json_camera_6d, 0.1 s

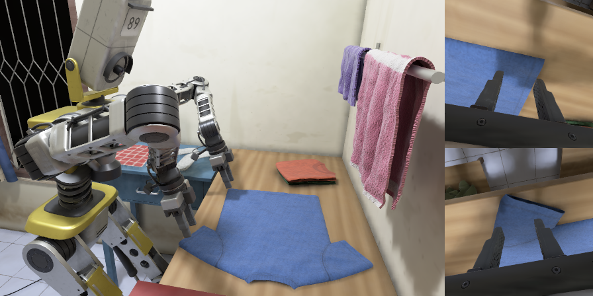R -92 220 845, 30 91 29, 15 -35 92, 45. L 25 121 1102, 33 90 28, 17 -35 92, 45. Base. Camera 563, 1 -93 -36
{"right": {"position": [-0.092, 0.220, 0.845], "rotation": [-0.942, 0.232, 0.244, 0.153, -0.350, 0.924], "gripper": 0.045}, "left": {"position": [0.025, 0.121, 1.102], "rotation": [-0.927, 0.261, 0.268, 0.167, -0.350, 0.922], "gripper": 0.045}, "base": [0.000, 0.000, 0.000]}

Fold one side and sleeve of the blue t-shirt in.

{"right": {"position": [-0.094, 0.234, 0.852], "rotation": [-0.935, 0.257, 0.245, 0.145, -0.354, 0.924], "gripper": 0.045}, "left": {"position": [0.023, 0.138, 1.108], "rotation": [-0.928, 0.265, 0.262, 0.159, -0.353, 0.922], "gripper": 0.045}, "base": [0.000, 0.000, 0.000]}
